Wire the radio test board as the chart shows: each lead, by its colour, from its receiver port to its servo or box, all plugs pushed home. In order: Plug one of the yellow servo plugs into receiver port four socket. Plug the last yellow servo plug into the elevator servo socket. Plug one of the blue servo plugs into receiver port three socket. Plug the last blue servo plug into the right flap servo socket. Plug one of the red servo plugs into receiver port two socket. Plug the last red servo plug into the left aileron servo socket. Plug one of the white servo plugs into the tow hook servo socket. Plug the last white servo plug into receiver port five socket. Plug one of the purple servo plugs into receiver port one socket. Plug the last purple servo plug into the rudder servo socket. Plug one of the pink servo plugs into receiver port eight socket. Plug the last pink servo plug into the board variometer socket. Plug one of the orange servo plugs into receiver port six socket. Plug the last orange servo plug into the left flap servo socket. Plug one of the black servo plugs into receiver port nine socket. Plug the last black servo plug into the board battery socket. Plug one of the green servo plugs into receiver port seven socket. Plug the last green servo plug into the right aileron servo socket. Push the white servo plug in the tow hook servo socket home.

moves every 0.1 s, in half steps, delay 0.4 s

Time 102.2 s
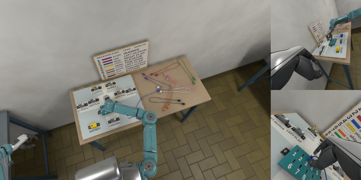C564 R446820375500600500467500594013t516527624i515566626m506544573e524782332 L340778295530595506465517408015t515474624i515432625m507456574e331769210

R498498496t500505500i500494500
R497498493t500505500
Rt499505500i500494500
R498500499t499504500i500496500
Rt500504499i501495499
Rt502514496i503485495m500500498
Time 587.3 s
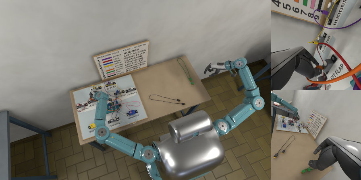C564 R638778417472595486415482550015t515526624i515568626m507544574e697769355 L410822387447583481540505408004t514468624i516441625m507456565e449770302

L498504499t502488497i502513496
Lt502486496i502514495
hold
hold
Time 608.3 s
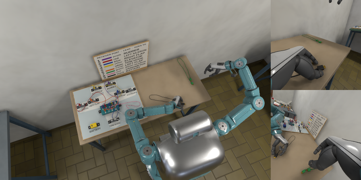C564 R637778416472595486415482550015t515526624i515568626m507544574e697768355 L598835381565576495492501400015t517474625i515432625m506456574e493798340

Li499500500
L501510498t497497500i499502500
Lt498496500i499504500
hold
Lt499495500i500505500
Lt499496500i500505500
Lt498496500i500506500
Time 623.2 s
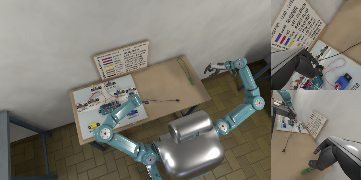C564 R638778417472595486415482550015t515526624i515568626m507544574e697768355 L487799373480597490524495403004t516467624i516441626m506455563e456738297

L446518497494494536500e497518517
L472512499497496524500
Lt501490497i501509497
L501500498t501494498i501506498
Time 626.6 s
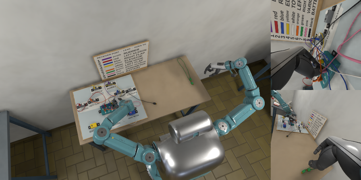C564 R638778417472595486415482550015t515526624i515568626m507544574e697768354 L459819371446582482532500405004t515468625i516441626m506456565e451755301

hold
hold
hold
L503508502506496506500
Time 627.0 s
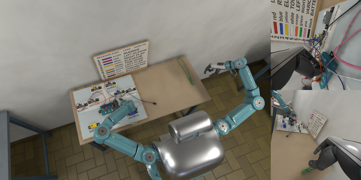C564 R638778417472595486415482550015t515526624i515568626m507544574e697768354 L460820371446582482532500405004t515468625i516441626m506456565e451755302

L505514503513492510500
L505512503509494508500t501492498i501508498
Lt501491497i501509497
Lt502489497i502511496m500499499
L500502500500500500500t502488497i502512496
L500502500t502486496i502513495
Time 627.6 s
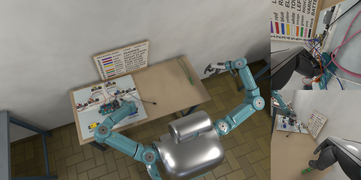C564 R638778417472595486415482550015t515526624i515568626m507544574e697768354 L460822372443580484535507407004t514468625i516441626m506456565e452757305

Lt502485496i503514495m500500499
Lt502487496i502512496
Lt501491498i501508498
Lt501493498i500507498
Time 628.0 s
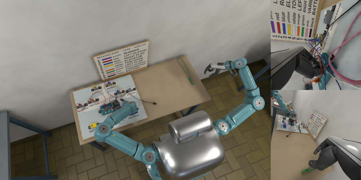C564 R638778417472595486415482550015t515526624i515568626m507544574e697768354 L461822372442580485535508407004t515468625i516442626m506455564e452757305

Lm500500501
L498504499500498500500t501492498
L497508501m500501502
L499508502492496497500
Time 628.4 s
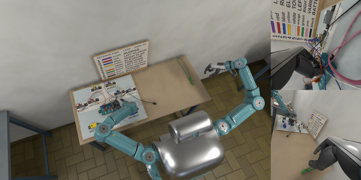C564 R638778417472595486415482550015t515526624i515568626m507544574e697768354 L461822372442580485535508407004t514467625i516441626m507455563e452757305

L499506502490496496500t501491498i501509497
L498506499503494502500t502489497i502511496m500499499
L499506497517494506500t502488497i502512496
L498506499515494507500t502487496i502513496m500499498
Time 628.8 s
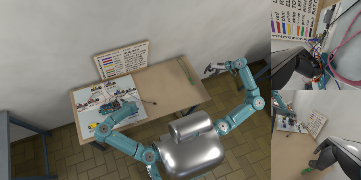C564 R638778416472595486415482550015t515526624i515568626m507544574e697768354 L460823372442580484536507407004t514468625i516441626m507456564e453757306

L497506501503496502500t502485495i502514495
L497506501492498497500
L498506499487502494500
hold
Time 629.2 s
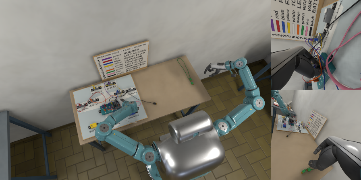C564 R638778416472595486415482550015t515526624i515568626m507544574e697768354 L461823372442580485540512409004t514468625i516442626m507455564e453758307

L498504499497500498500t503485496
hold
hold
L498506499498492496500t503481494i503519493
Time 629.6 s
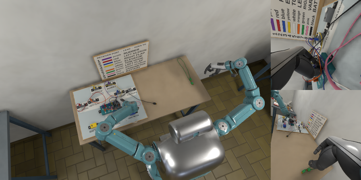C564 R638778417472595486415482550015t515526624i515568626m507544574e697768354 L461823372443580482540508409004t513467624i516442626m507455563e453758307

L497508498499486494500t504480493i504520492
L497510498507482500500
L498512496516484505500
L500514496515496507500
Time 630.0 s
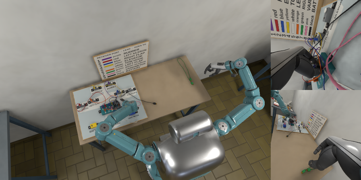C564 R638778416472595486415482550015t515526624i515568626m507544574e697768354 L461823372444580480542507409004t513467624i516442626m507455563e453758308

L500514496508508503500
L499514494495514497500
L496514495483516494500e493492484
L496514495483508494500e499492494
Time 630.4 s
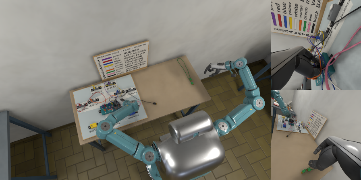C564 R638778416472595486415482550015t515526624i515568626m507544574e697768354 L461824372444581483549516414002t512465624i520442626m507455563e454759309

L496514495492496495500e502498504
L498516496504486500500
L498516496513480506500
L498514496506488501500
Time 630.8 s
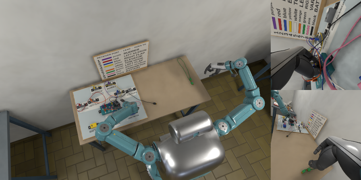C564 R638778416472595486415482550015t515526624i515568626m507544574e697768354 L461824372444581483541510409002t512465624i520441626m507455563e453758307

L496514495495502497500
L496510495490512496500
L496508495490518496500
L497506498492516497500
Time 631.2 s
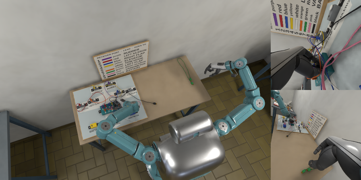C564 R638778416472595486415482550015t515526624i515568626m507544574e697768354 L461824372444581483550516415001t511464623i520441626m507455563e454759310

L497506498494512499500
L499506497
L499506497
hold
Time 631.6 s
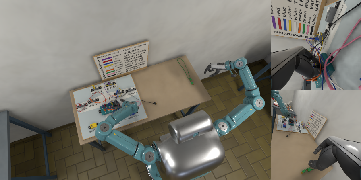C564 R638778416472595486415482550015t515526624i515568626m507544574e697768354 L461824372444581484542511410002t512465624i520441626m507455563e453758307

hold
L498506496502502497500
L497506493505502496500
L498506492507500497500
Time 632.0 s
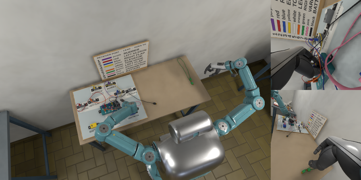C564 R638778416472595486415482550015t515526624i515568626m507544574e697768354 L461824372443581485539510408002t513465624i520441626m507455563e452758306

L497506493507500497500
L497506493
hold
L498508496500500500500
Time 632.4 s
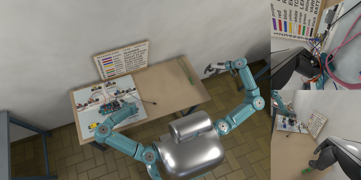C564 R638778417472595486415482550015t515526624i515568626m507544574e697768354 L461824371444582488538513408002t513465624i520441626m507455563e451759304

hold
hold
L498508496499488497500t504482494i500522491
L496510495503476495500
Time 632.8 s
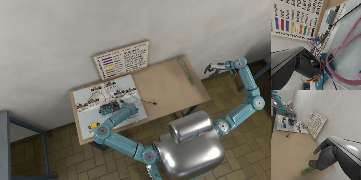C564 R638778417472595486415482550015t515526624i515568626m507544574e697768354 L460824371445583490538515409002t513464624i520441626m507455563e451759303

L499514494513474499500e510508525
L500508496522480507500i491514493e510508522
L504504498518496509500i493507496
L504504498510512506500i495509496
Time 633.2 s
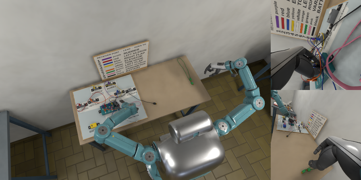C564 R638778417472595486415482550015t515526624i515568626m507544574e697768354 L460824371447584487546515413000t513458622i528447625m507455563e451760305

L499504497494520499500t507497500i500507498
L498502499483522494500t507501502i500502500e487504468
L497502501483510494500t507500501i500502499
L497502501490496496500t507498500i500502499
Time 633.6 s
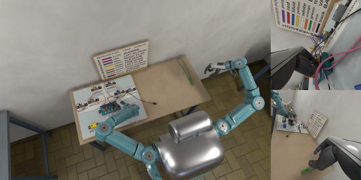C564 R638778417472595486415482550015t515526624i515568626m507544574e697768355 L461826370444583495549528417000t508455620i517452623m507455563e452761306

L499502502503488499500
L500502500511486505500
L500500500515486507500
L502500501513486506500
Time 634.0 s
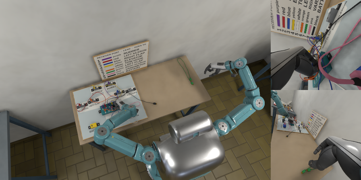C564 R638778416472595486415482550015t515526624i515568626m507544574e697768354 L460826370447584490543517411000t508456621i517452623m507455563e450761303

L500500500503496499500
L500500500493506496500
L500496500490516496500
L499494502491520499500
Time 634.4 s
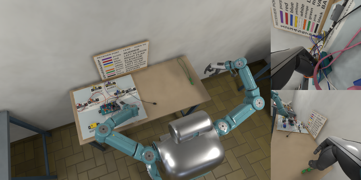C564 R638778417472595486415482550015t515526624i515568626m507544574e697768354 L460826370445583492552526418000t509456621i518453623m507455563e452763306

L499494502496518500500
L500496500496514500500
L500496500
hold
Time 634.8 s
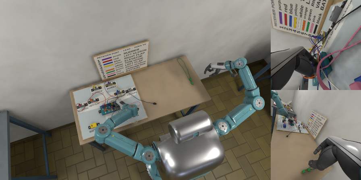C564 R638778417472595486415482550015t515526624i515568626m507544574e697768354 L460825370446584492544521413000t509456621i518453623m507455563e450762303

hold
hold
Lt507499501i500501500m500500501
L500500500500502500500t507504502i499495501m500499503
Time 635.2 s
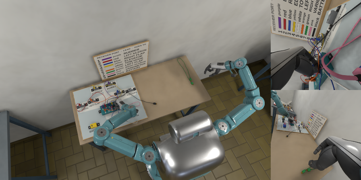C564 R638778417472595486415482550015t515526624i515568626m507544574e697768354 L460825371445583494538519410000t509456621i518453623m507455563e449762301

Lt507510503i498488502m500503508
Lt507512502i498486502m500501508
Lt505510502m500501504
L500502500t503507501i499493501m500500502
Lt502505501i499497501m500500502
Li500499500m500501503
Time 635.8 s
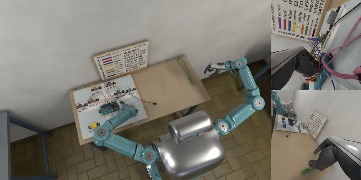C564 R638778417472595486415482550015t515526624i515568626m507544574e697768354 L460825371445583495538519409000t514463624i516444625m507457570e449762300

L500498500t502503500m500500502
L500492500m499500502
L500486500
L500484500t501500500
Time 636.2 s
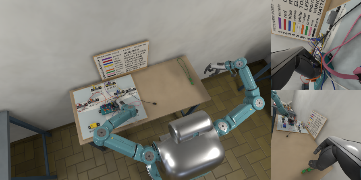C564 R638778417472595486415482550015t515526624i515568626m507544574e697768354 L460825371445583495538519409007t515469624i515438626m507457573e449762300

L502476501498500499500t500498500
L501466503491502499500t499497500
L499458502488504500500
L498456503487504499500
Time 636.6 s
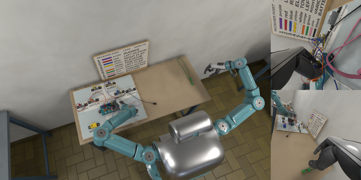C564 R638778417472595486415482550015t515526624i515568626m507544574e697768354 L460822371445584495538519409008t516471624i516438625m506457574e449761300

L498458503487504499500
L501458503487504499500e507472500
L501458503487504499500e507470500
L499458502487506499500
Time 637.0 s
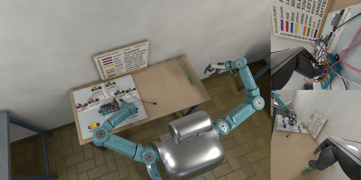C564 R638778417472595486415482550015t515526624i515568626m507544574e697768354 L460814371446583490536512407006t516468624i516438625m506457574e449757298

L498466503490504501500
hold
hold
L500500500498500499500
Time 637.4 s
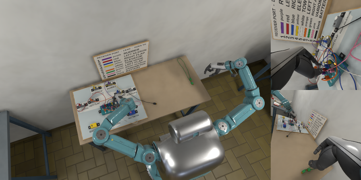C564 R638778417472595486415482550015t515526624i515568626m507544574e697769355 L460805371446582483532502405005t516468624i516438625m506457574e451752298

hold
hold
hold
L508484503502504485500t499507500i499494500
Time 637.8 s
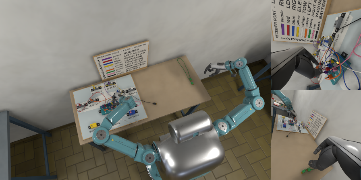C564 R638778417472595486415482550015t515526624i515568626m507544574e697769355 L460803371446582482532500405005t516468624i516438625m506457574e451751298

L517470503503508469500
L526472504504510463500
L535484508504510463500t500502500
L540496511502510463500i500499500
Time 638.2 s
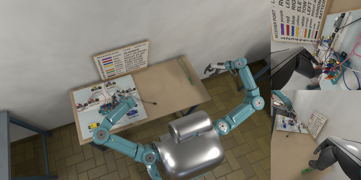C564 R638778417472595486415482550015t515526624i515568626m507544574e697769355 L461802372449584482531499405007t516469624i516438625m506457574e451750297

L543502510502508463500
L546506510503508462500e497506493
L547510511503510462500
L549512512504510463500
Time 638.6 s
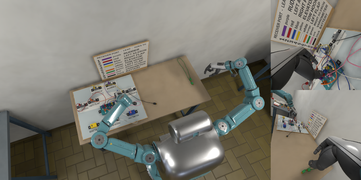C564 R638778417472595486415482550015t515526624i515568626m507544574e697769355 L469798373473595487522493403015t515474624i515433625m506456575e449751293

L551516513504510463500
L552518511503508462500
L552520511503508462500
L554524512504510463500
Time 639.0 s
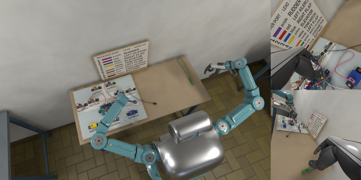C564 R638778417472595486415482550015t515526624i515568626m507544574e697769355 L480800376499599490513490401015t515474624i515433625m506456575e448754292

L555528513503510464500
L555530513502510463500e500522514
L555530513503510462500
L555534513504508463500
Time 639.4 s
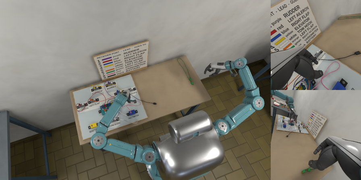C564 R638778417472595486415482550015t515526624i515568626m507544574e697769355 L491804378523597491505489401015t515474624i515433625m506456575e448757293

L556538512504508463500
L556542512503510462500
L556544512503510462500
L556550512504508463500
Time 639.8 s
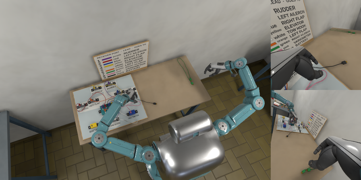C564 R638778416472595486415482550015t515526624i515568626m507544574e697768355 L506811381550586489493492401015t515474624i515433625m506456575e448765296

L556556509503508464500
L547558504502506471500
L537552502502504482500
L521532501501502491500
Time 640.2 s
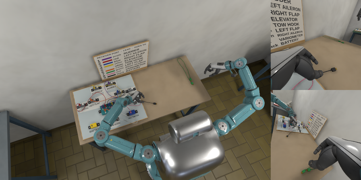C564 R638778417472595486415482550015t515526624i515568626m507544574e697768355 L519819383571569486484497401015t515474624i515433625m506456575e449777301

hold
hold
hold
hold
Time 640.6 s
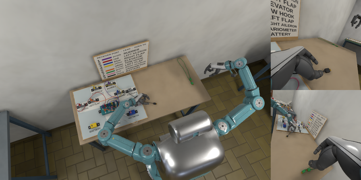C564 R638778417472595486415482550015t515526624i515568626m507544574e697768355 L527829383581557484481500402015t515474624i515433625m506456575e452789304

L519504496e500492507
L538508493
L542514493500498500500
L536518494
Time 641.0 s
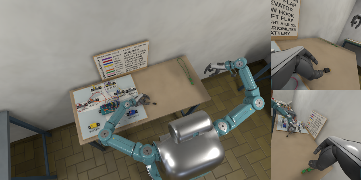C564 R638778417472595486415482550015t515526624i515568626m507544574e697768355 L527829383581557484481500402015t515474624i515433625m506456575e452790304

L525522494
L517522496
L511520497
L506518499
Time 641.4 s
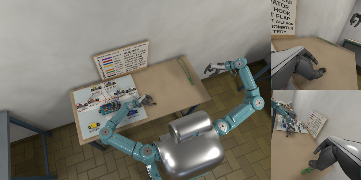C564 R638778417472595486415482550015t515526624i515568626m507544574e697769355 L535832382581557485482500402015t515474624i515433625m506456575e453789307

L503512499
hold
hold
Lt498500500
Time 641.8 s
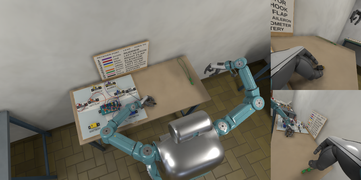C564 R638778416472595486415482550015t515526624i515568626m507544574e697769355 L538836382581557485482500402015t516474624i515433625m506456575e454791308

Lt498497500i499501500
Lt498495500i499503500
hold
Lt499494500i500504500
Lt499495500i500504500
Lt498495500i500505500
Lt498494500i500505500
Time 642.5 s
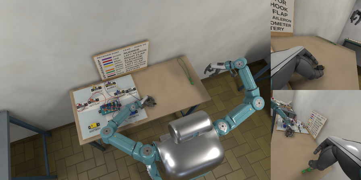C564 R638778416472595486415482550015t515526624i515568626m507544574e697769355 L538836382581557486482501402012t517472625i515434625m506457574e455791308

Lt498494500i500506500
L500510496t498494499i500507499
Li500505498
Lt499491496i501510496m500500497
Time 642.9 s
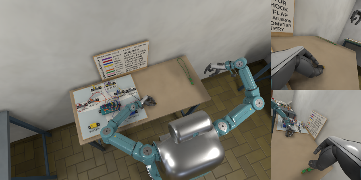C564 R638778416472595486415482550015t515526624i515568626m507544574e697769355 L538836382581557486482501402007t517468625i516436626m506457574e455791308

Lt500486495i502515495
hold
Lm501500497
Lm501500497
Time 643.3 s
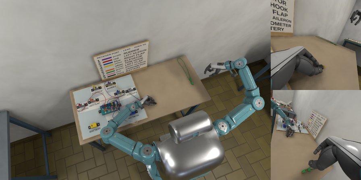C564 R638778416472595486415482550015t515526624i515568626m507544574e697769355 L538836382581557486482501402003t517465625i516438626m506457574e455792308

hold
Lm500500497
hold
Lm500500497
